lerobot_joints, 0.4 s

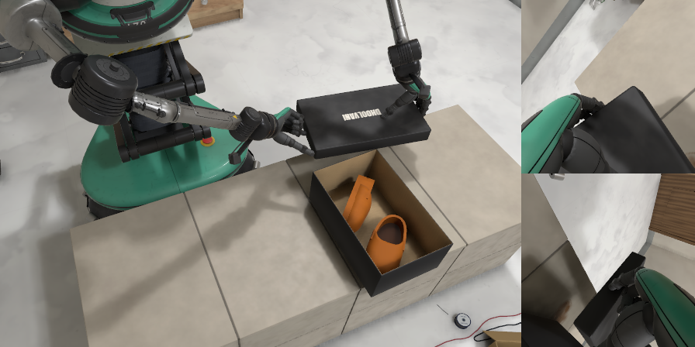R joints 104 -20 -130 73 4 5 -9, 371 333 136, 41 77 -49, -91 28 -31, 69, tips 15 -12 123, 17 100 125, 6 44 74, -10 40 66, -22 39 60. L joints 16 104 -40 94 70 -42 102, 386 620 138, -11 -22 -97, -11 -97 24, 96, tips 15 12 123, 21 -107 124, 4 -108 125, -13 -108 121, -28 -104 102. Torso joints 23. Camera 1048 -70 985, -57 23 -78, 38 92 0
{"right_j1.pos": 104.2, "right_j2.pos": -19.8, "right_j3.pos": -129.5, "right_j4.pos": 73.1, "right_j5.pos": 3.8, "right_j6.pos": 5.5, "right_j7.pos": -8.8, "right_grip.pos": 72, "right_thumb_x.pos": 15.2, "right_thumb_y.pos": -12.2, "right_thumb_z.pos": 123.0, "right_index_x.pos": 17.1, "right_index_y.pos": 100.1, "right_index_z.pos": 125.5, "right_middle_x.pos": 5.9, "right_middle_y.pos": 43.7, "right_middle_z.pos": 74.2, "right_ring_x.pos": -10.1, "right_ring_y.pos": 40.0, "right_ring_z.pos": 65.9, "right_little_x.pos": -21.7, "right_little_y.pos": 39.1, "right_little_z.pos": 59.9, "left_j1.pos": 15.9, "left_j2.pos": 104.2, "left_j3.pos": -39.5, "left_j4.pos": 94.3, "left_j5.pos": 70.4, "left_j6.pos": -42.4, "left_j7.pos": 102.2, "left_grip.pos": 100, "left_thumb_x.pos": 15.3, "left_thumb_y.pos": 12.3, "left_thumb_z.pos": 122.9, "left_index_x.pos": 20.8, "left_index_y.pos": -106.7, "left_index_z.pos": 123.6, "left_middle_x.pos": 3.6, "left_middle_y.pos": -107.8, "left_middle_z.pos": 124.7, "left_ring_x.pos": -12.8, "left_ring_y.pos": -108.4, "left_ring_z.pos": 121.1, "left_little_x.pos": -27.9, "left_little_y.pos": -104.3, "left_little_z.pos": 102.2, "t1.pos": 23.4}

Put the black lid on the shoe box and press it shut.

{"right_j1.pos": 110.9, "right_j2.pos": -17.8, "right_j3.pos": -126.2, "right_j4.pos": 81.7, "right_j5.pos": 6.5, "right_j6.pos": -1.9, "right_j7.pos": -5.6, "right_grip.pos": 56, "right_thumb_x.pos": 14.9, "right_thumb_y.pos": -12.0, "right_thumb_z.pos": 123.1, "right_index_x.pos": 10.0, "right_index_y.pos": 90.7, "right_index_z.pos": 126.6, "right_middle_x.pos": 5.9, "right_middle_y.pos": 43.7, "right_middle_z.pos": 74.2, "right_ring_x.pos": -10.2, "right_ring_y.pos": 40.1, "right_ring_z.pos": 65.8, "right_little_x.pos": -21.0, "right_little_y.pos": 39.1, "right_little_z.pos": 60.7, "left_j1.pos": 17.5, "left_j2.pos": 108.0, "left_j3.pos": -35.7, "left_j4.pos": 97.7, "left_j5.pos": 75.3, "left_j6.pos": -45.4, "left_j7.pos": 95.0, "left_grip.pos": 93, "left_thumb_x.pos": 15.4, "left_thumb_y.pos": 12.2, "left_thumb_z.pos": 123.0, "left_index_x.pos": 20.2, "left_index_y.pos": -91.4, "left_index_z.pos": 127.3, "left_middle_x.pos": 3.9, "left_middle_y.pos": -99.1, "left_middle_z.pos": 126.1, "left_ring_x.pos": -12.8, "left_ring_y.pos": -104.2, "left_ring_z.pos": 122.1, "left_little_x.pos": -27.9, "left_little_y.pos": -104.0, "left_little_z.pos": 102.1, "t1.pos": 23.3}
